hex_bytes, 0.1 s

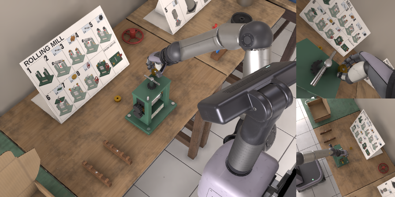R 28 1051 898, 1 100 0, -67 1 74, 22, tips 13 23 104, 18 57 105, 3 58 105, -10 54 102. Base. Camera 1241, 0 81 59, 100 0 0

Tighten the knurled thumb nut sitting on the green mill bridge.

7FF80C8007FB807AACE76800800800800800800800800800800800800800800800
